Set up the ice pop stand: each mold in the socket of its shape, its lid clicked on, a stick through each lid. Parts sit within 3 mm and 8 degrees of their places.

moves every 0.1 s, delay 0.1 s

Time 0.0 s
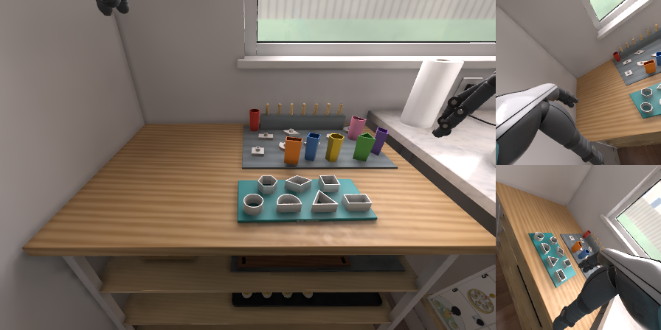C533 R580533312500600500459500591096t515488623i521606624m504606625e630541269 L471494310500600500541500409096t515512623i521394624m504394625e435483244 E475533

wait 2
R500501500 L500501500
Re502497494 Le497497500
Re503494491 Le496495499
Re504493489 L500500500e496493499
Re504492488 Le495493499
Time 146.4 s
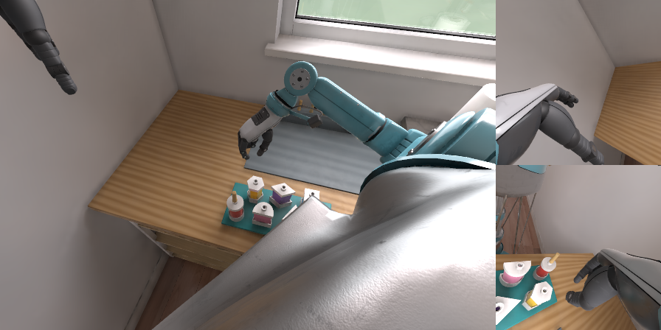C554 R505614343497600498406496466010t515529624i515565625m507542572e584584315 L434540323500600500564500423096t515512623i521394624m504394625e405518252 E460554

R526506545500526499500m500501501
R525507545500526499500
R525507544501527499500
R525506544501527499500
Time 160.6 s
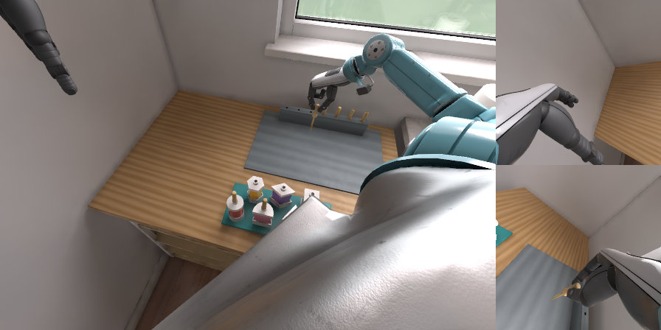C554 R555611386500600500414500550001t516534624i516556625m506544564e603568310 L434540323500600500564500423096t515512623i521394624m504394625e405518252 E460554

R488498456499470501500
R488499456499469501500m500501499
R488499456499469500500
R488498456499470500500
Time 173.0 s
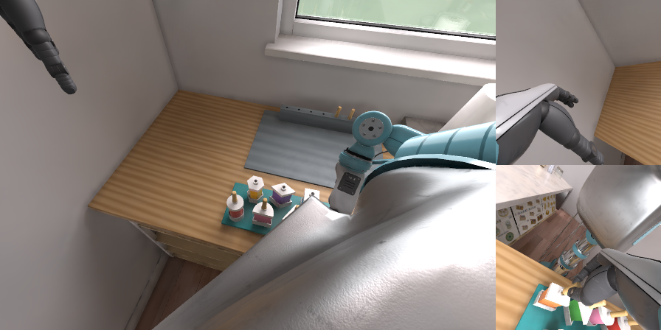C554 R553626303499600499450498413000t515536624i516558625m507545563e612572279 L434539323500600500564500423096t515512623i521394624m504394625e406518252 E460554

R500504500
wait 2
Rt502508498i501493498
Rt500503499i500498499
Rt500499500i500501500
Ri500501500
Rt500498500i500502500
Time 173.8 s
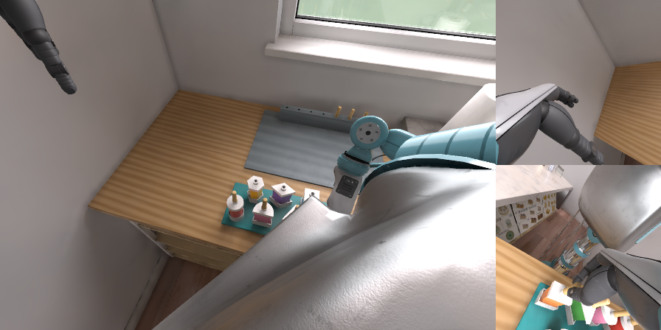C554 R553627303499600499450499413001t516535624i516559625m507545563e612572279 L434539323500600500564500423096t515512623i521394624m504394625e406518252 E460554

Rt500498500i500502500
Rt500497500i500503500
Rt500497500m500500502
Rt500497500m500499505
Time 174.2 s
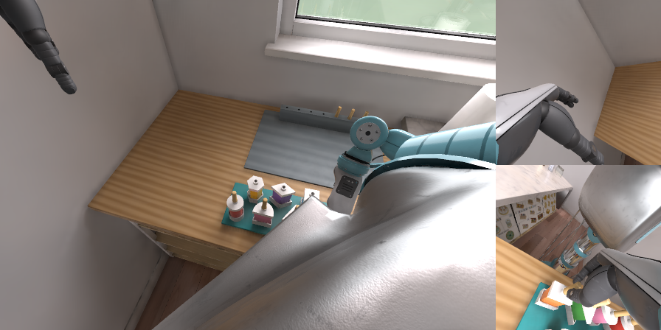C554 R553628303499600499450499413005t515533624i516561625m507545563e612572279 L434539323500600500564500423096t515512623i521394624m504394625e406518252 E460554

Ri499501500m500499504
R500497500t500497500i499503500m499499507
R501484502500503500500
R502470506500508500500m499500505
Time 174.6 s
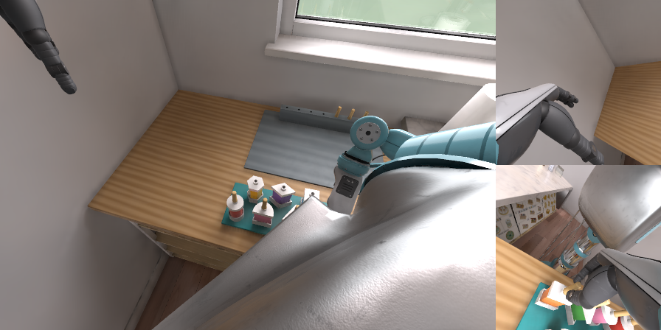C554 R553627303499600499450499413008t515530624i515563625m507543568e612572279 L434539323500600500564500423096t515512623i521394624m504394625e406518252 E460554

R505466518500515500500m500500502
R510469530499521500500t500501500m500501503
R513482540499525500500i500499500
R515495546500528500500
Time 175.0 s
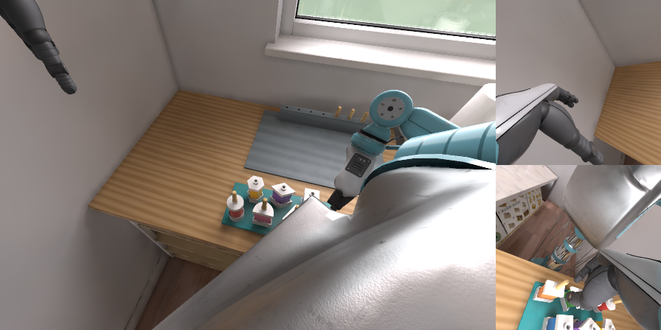C554 R555614311499600499434499425011t515528624i515566625m506543573e613571278 L434539323500600500564500423096t515512623i521394624m504394625e406518252 E460554

R515502548500529500500
R515505547500529500500
R515506547500529499500
R515506548500530499500e497501511
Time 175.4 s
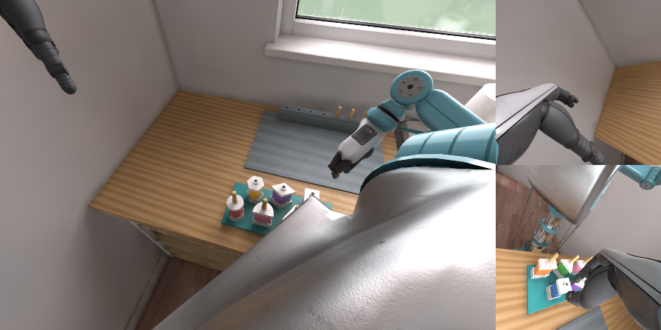C554 R562614330498600499409498458010t515529624i515565625m506544574e611572281 L434539323500600500564500423096t515512623i521394624m504394625e405518252 E460554

R515506548501530499500e497501512
R516506547501529499500e496502512
R515506548501529500500e495503514
R515506548501529500500e495502515
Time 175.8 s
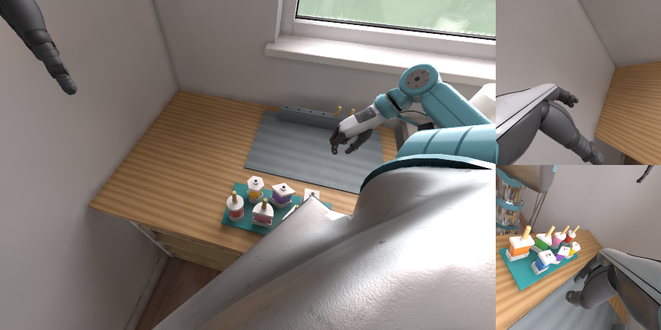C554 R568616350499600499400499500010t515529624i515565625m506544574e610573286 L434540323500600500564500423096t515512623i521394624m504394625e405518252 E460554

R515507548501529499500e495501516
R515506548501530499500
R515506547501530499500
R516506547501529500500
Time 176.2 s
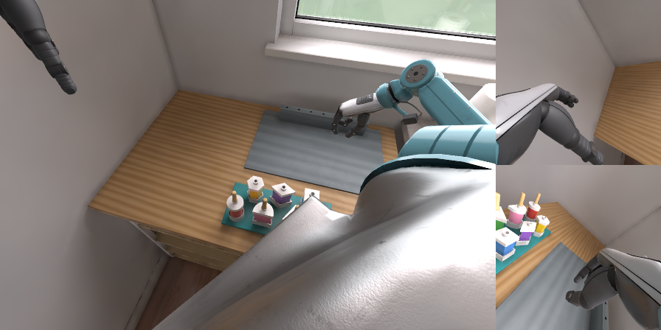C554 R575619370499600499409499541010t515529624i515565625m506544574e608574294 L434539323500600500564500423096t515512623i521394624m504394625e405518252 E460554

R516506548501529499500
R515506548501530499500
R515506548501530499500
R515507548501529499500
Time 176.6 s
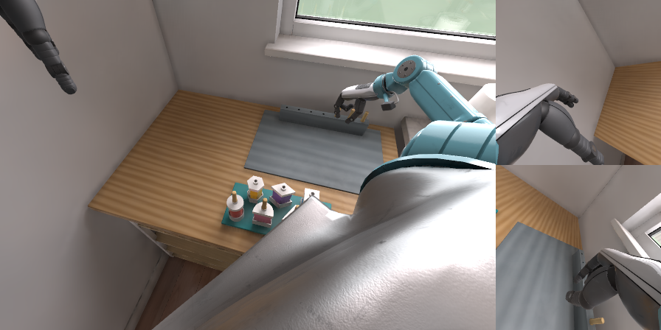C554 R582622390499600499435500576010t515529624i515565625m506544574e604572303 L434539323500600500564500423096t515512623i521394624m504394625e405518252 E460554

R515507548501529499500
R514508545501528499500
R512511537501523499500
R509513527501517499500
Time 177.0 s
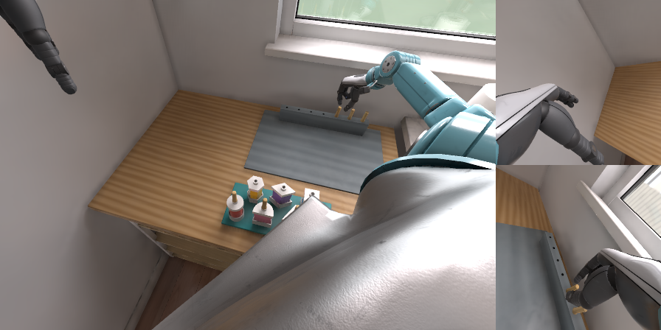C554 R588625409499600499471501596010t515529624i515565625m506544574e597569316 L434539323500600500564500423096t515512623i521394624m504394625e406518252 E460554

R505510515501509499500
hold
hold
hold
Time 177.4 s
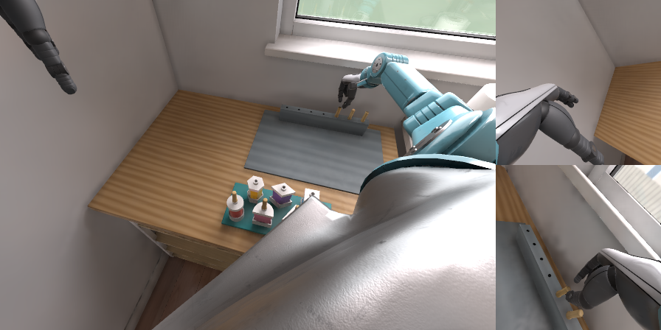C554 R591629417500600500486500599010t515529624i515565625m506544574e590569323 L434540323500600500564500423096t515512623i521394624m504394625e406518252 E460554

R500509500
R500518500t500502500i500498500
R500521500t500504500i500496500
R500517501t500504500i500496500
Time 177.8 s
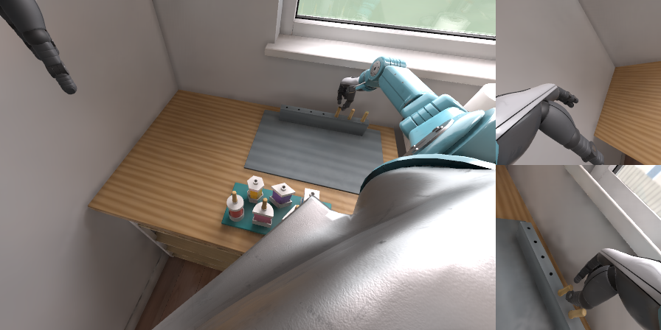C554 R591632417500600500486500599010t515530624i515565625m506544574e589571323 L434539323500600500564500423096t515512623i521394624m504394625e406518252 E460554

R500510500t500504500i501495500
R500504500t500504500i501495500
Rt500502499i500498499m500500499
R500500500t500506498i500494498m500500498
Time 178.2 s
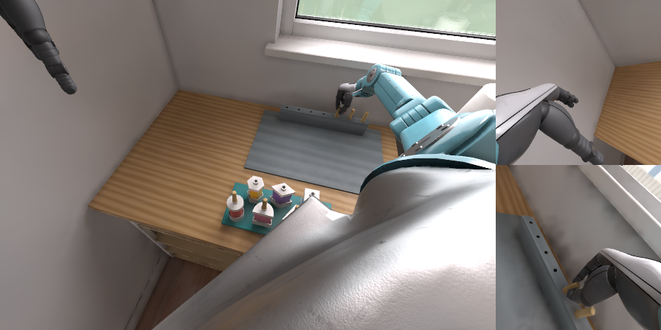C554 R591637417500600500486500599003t515534624i516560625m506544575e586572324 L434539323500600500564500423096t515512623i521394624m504394625e406518252 E460554

R500497500t500510497i501491497m500500497
R500484500m500500497
R500468500m500500497
R500456500t501508497i501491497m500500497
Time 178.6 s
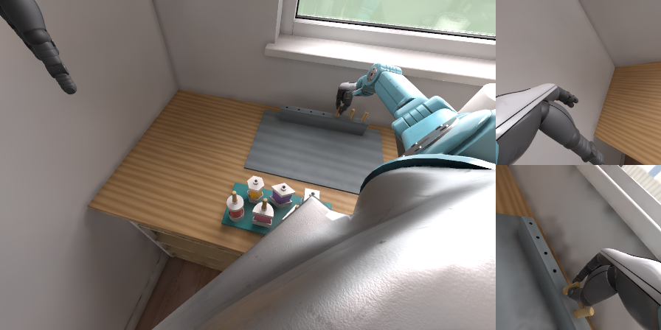C554 R591634417500600500486500599000t515536624i516558625m506544572e587572324 L434540323500600500564500423096t515512623i521394624m504394625e406518252 E460554

R498452498500499500500m500500497
R489460488500493501500m500500497
R477473477499485501500
R469485469499479500500m500500497
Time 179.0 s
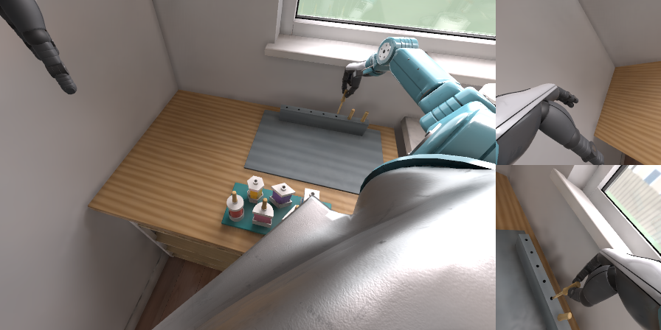C554 R590618416501600501485499599000t515536624i516558625m506544569e596565320 L434539323500600500564500423096t515512623i521394624m504394625e405518252 E460554

R464492464500476500500
R462496462500474501500
R462497462499474501500m500500497e507507484
R463498462499474501500e506505487
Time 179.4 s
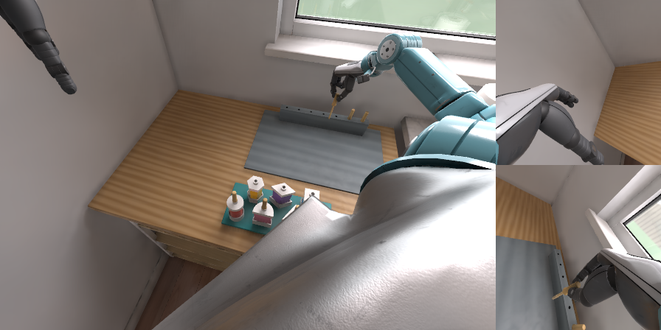C554 R574611401501600501451499587000t515536623i516558625m506544566e602568311 L434540323500600500564500423096t515512623i521394624m504394625e406518252 E460554

R462498462499474501500
R462499462499474501500
R462497462499474501500
R462498462499475501500
